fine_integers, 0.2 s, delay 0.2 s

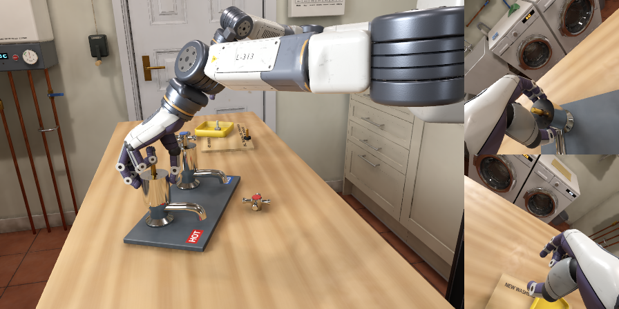R 681 -38 168, 2 2 -100, 97 24 2, 30, tips 15 15 124, 15 78 125, 6 44 74, -10 40 66, -21 39 60. L 633 391 102, 0 0 -100, -96 -30 0, 50, tips 15 -13 125, 24 -78 126, 6 -78 125, -10 -42 56, -22 -41 51. Base. Camera 340 941 368, 24 -91 -35, -97 -24 -4
68058,-3850,16817,19306,24733,428,3047,1545,1546,12448,1514,7808,12506,617,4380,7403,-957,3987,6581,-2134,3894,5963,63325,39100,10166,25252,-18618,-23,5025,1497,-1264,12458,2386,-7804,12556,605,-7773,12543,-1016,-4166,5615,-2206,-4146,5071,0,0,0

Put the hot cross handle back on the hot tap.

56864,1291,14769,18786,25191,156,3048,1535,1560,12449,1568,7797,12503,617,4399,7357,-958,3989,6594,-2091,3897,5906,63335,39102,16961,25172,-18730,-12,7855,1493,16,12459,2388,-9362,12556,605,-9386,12545,-1014,-4058,6384,-2119,-3932,5668,5,-17,3
